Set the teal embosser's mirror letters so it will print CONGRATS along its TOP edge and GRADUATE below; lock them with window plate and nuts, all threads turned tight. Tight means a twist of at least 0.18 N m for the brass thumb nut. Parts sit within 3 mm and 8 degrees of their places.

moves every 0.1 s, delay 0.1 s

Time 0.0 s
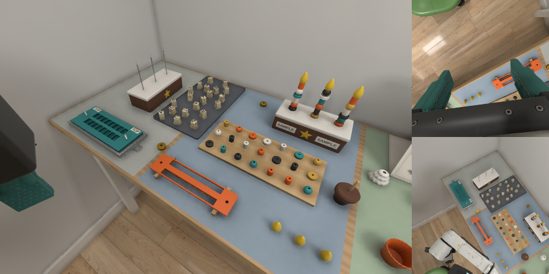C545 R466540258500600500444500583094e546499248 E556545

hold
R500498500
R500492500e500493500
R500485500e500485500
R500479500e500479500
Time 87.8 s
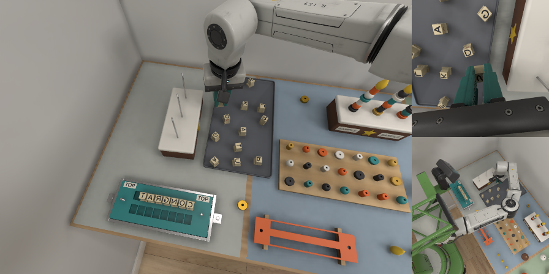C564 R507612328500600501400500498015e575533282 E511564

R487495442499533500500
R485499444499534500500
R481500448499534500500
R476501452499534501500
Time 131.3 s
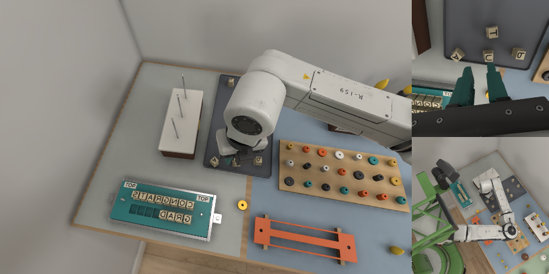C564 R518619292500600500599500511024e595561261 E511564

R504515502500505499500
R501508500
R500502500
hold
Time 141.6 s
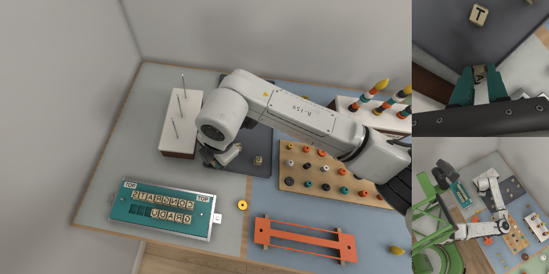C564 R504630294500600500566500425018e581572264 E511564

hold
hold
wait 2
R500488500
R499475500500498500500
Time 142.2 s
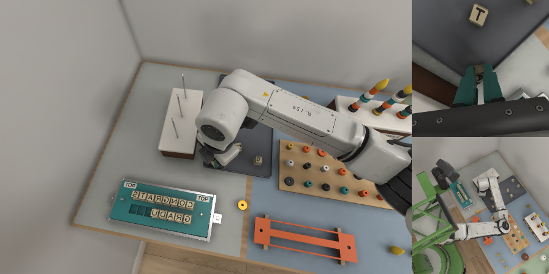C564 R504629294500600500566500425015e581571264 E511564

R496466497500490500500
R490464493500481500500
R484470487500473500500
R478479483500468500500
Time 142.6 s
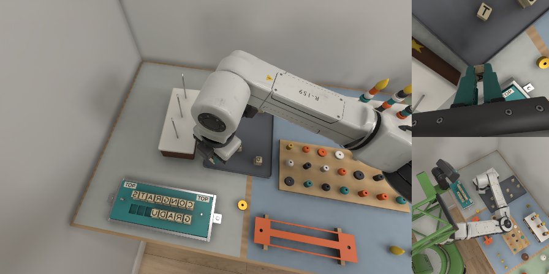C564 R501615292500600501579500439015e580563270 E511564

R475487481499467500500e481490515
R475492481499467500500
R477496482500466500500
R478498483500466501500
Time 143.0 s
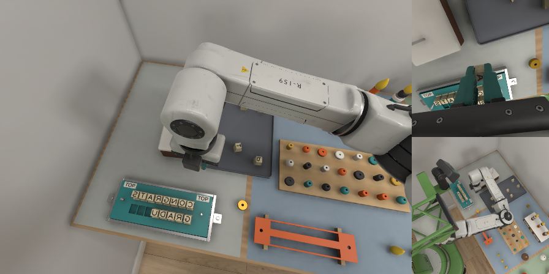C564 R491610284500600500599500484015e572559276 E511564

R477499483500467501500
R478499483500467500500
R478500483500467500500
R478500483500467500500
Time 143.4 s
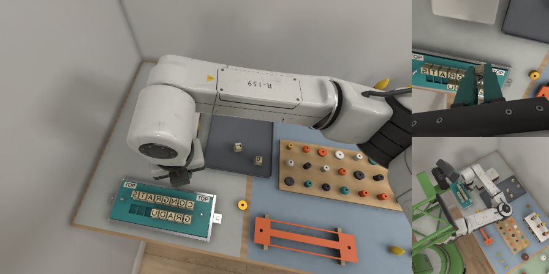C564 R482610277500600500594500534015e563555281 E511564

R477500483500466500500e475496507
R476500482500466500500
R476501481499467500500
R475503480500467501500
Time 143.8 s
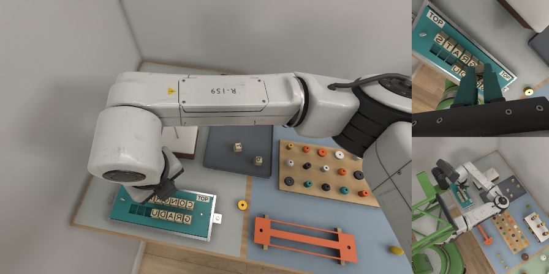C564 R472610269500600500566500575015e551553284 E511564

R474508480500467501500
R474513480500470500500
R482521485500477500500
R491526491500486500500
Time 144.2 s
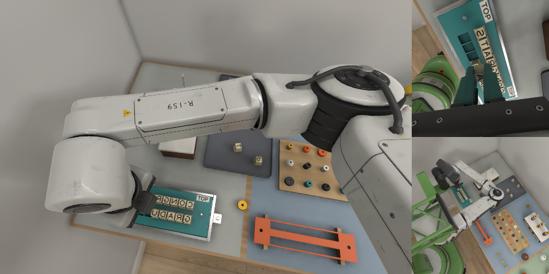C564 R461615261500600500526500596015e539552285 E511564

R498524496500493501500
R501518499
R501509500
hold
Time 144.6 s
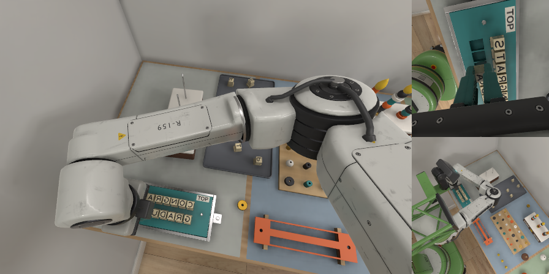C564 R460624259500600500517500599015e539556284 E511564

R500500500
hold
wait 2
R500500500500501500500
R500501500
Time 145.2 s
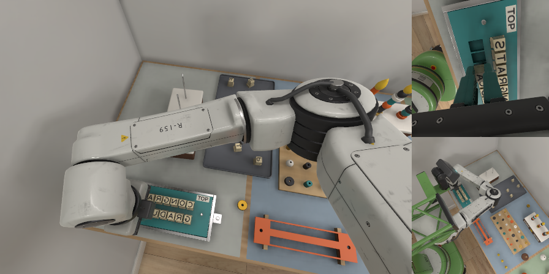C564 R460624259500600500518500598015e539556284 E511564

R500503500
R500503500
R500503500
R500502500
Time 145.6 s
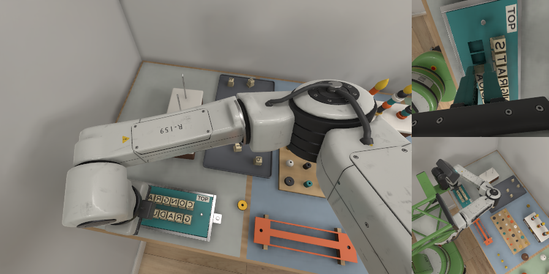C564 R460626260500600500518500598015e539557283 E511564

hold
hold
R500502500
R500504500500500500510
R500503500500500500509
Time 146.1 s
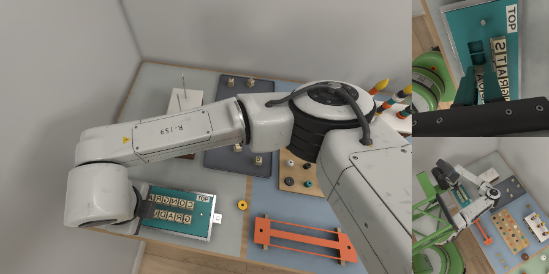C564 R460627260500600500518500598015e539557283 E511564

hold
hold
hold
hold
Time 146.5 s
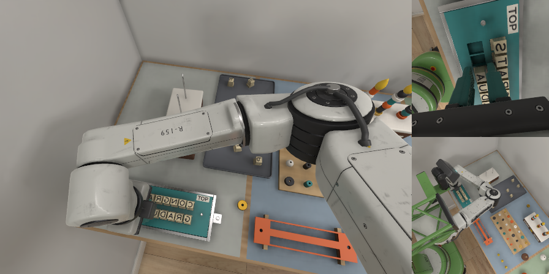C564 R460627260500600500518500598024e539557283 E511564

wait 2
R501489500500501500500
R503478501500502500500
R510472508500506500500e514490504
R521473516500512500500
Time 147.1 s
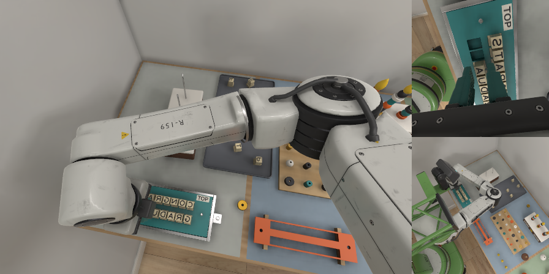C564 R462620261500600500522500598024e541554284 E511564

R534479525500519500500
R544487533500524500500
R548494536499528500500
R549498537499530500500
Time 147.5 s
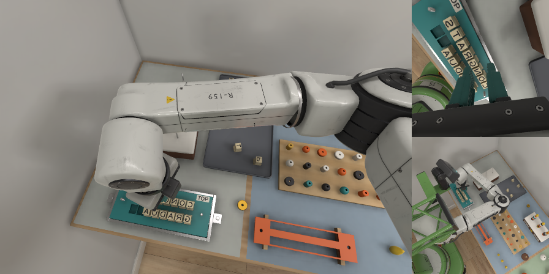C564 R479613274499600500553500585024e561552283 E511564

R549499536500531499500
R549500536500532499500e544503481
R549500537500532499500
R549501537500531499500
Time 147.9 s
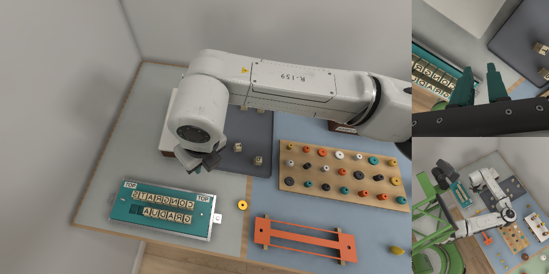C564 R500613290500600500586500551024e581552275 E511564

R547504535500527500500
R543509531500523500500
R533515524500517499500
R523520517501512499500
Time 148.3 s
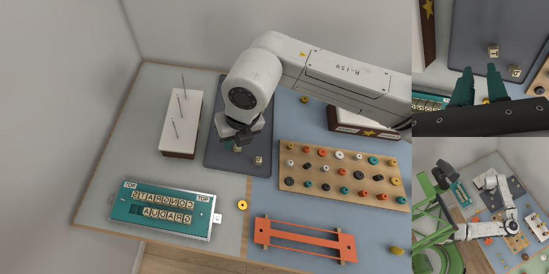C564 R518617303500600499598500519024e592554267 E511564

R512519510501507500500
R505515503500504500500
R501508500
R500502500
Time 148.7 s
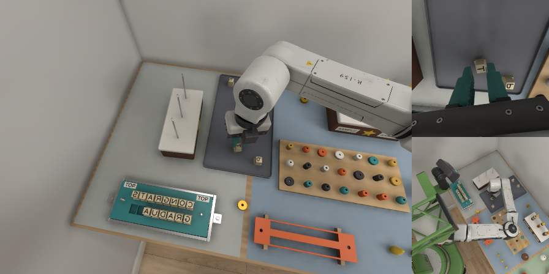C564 R521624305500600499599500511024e593557265 E511564

hold
hold
R499506500500499500500
R499513500
R499515500500499500500
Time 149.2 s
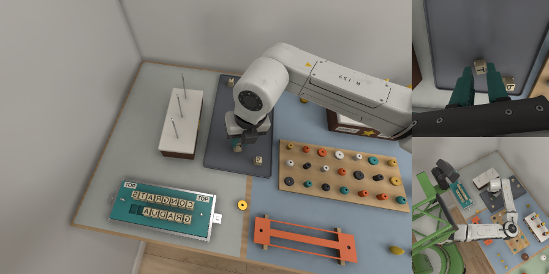C564 R521626305500600500599500512024e592558265 E511564

R500512500
R500506500
hold
hold
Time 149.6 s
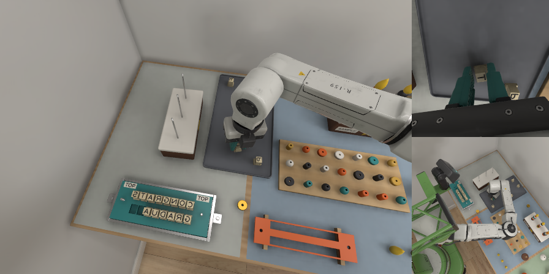C564 R521630305500600500599500513024e592559265 E511564

R500500499501500500484
hold
R500500500500500500500
hold
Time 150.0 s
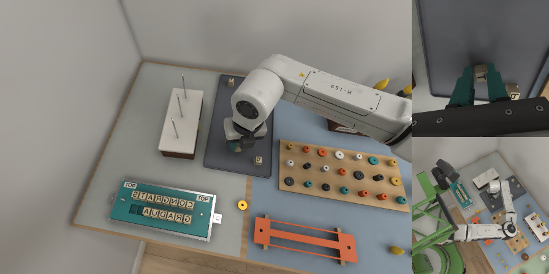C564 R521630305500600500599500513018e592559265 E511564

R500499500
hold
hold
hold
R500489500
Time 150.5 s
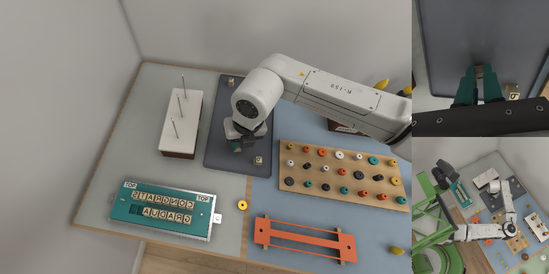C564 R521630305500600500599500513015e592559265 E511564

R499476499500499500500e503492502
R495465496500496500500
R487462491500491500500
R473467483500485500500
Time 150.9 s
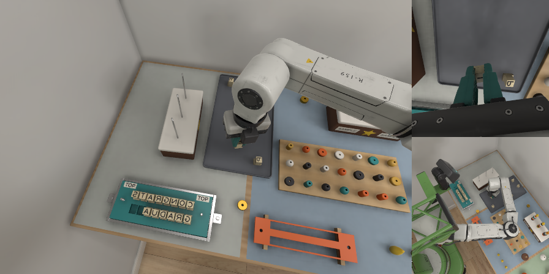C564 R518617304500600501598500519015e593553267 E511564

R460477474499480500500
R452487468499475500500
R449494465500472500500
R447499464500470500500
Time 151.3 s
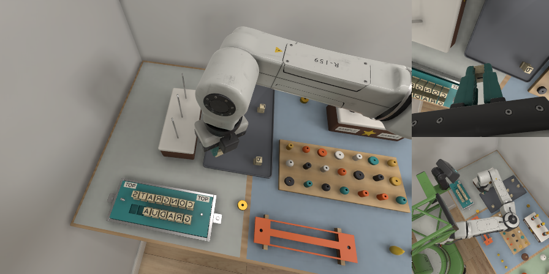C564 R499610291500600500585500552015e580550276 E511564

R446500464500469500500
R447500464500468500500e448503517
R447500464500469500500e446503514
R447501465500471501500
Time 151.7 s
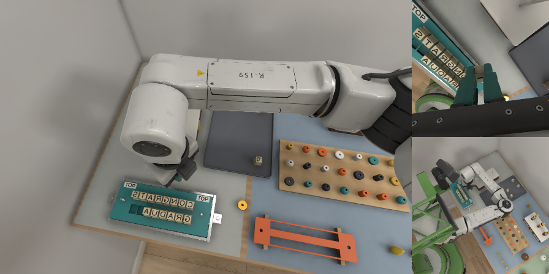C564 R476610276501600500553499585015e558550284 E511564

R449503466500474501500
R455508469499479500500
R463514474499484500500
R478522483500490501500
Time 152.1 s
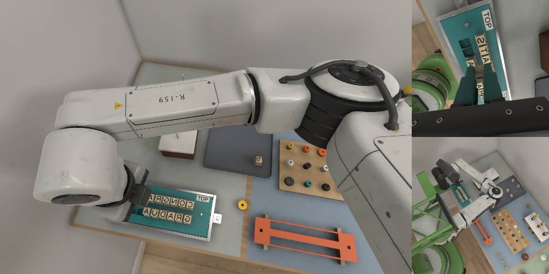C564 R457614263501600500523500597015e536551285 E511564

R491527492500494501500
R498524497
R500516499
R501508500
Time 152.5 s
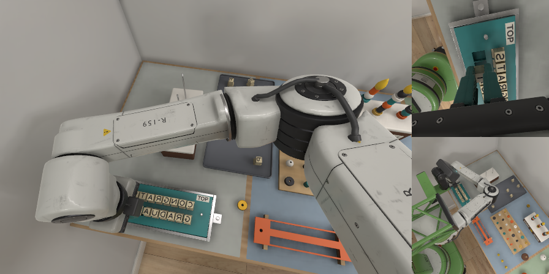C564 R455623260500600500517500598015e533556284 E511564

hold
hold
hold
R500501500501500501500
R500503500
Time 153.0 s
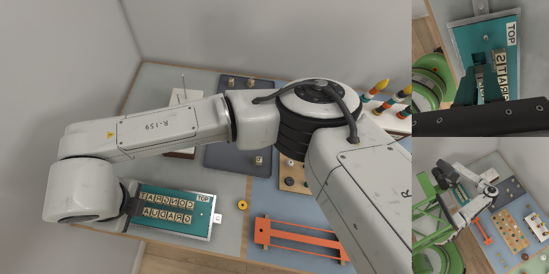C564 R455624260499600500518500598015e534556283 E511564

R500504500
R500503500
R500502500
R500502500
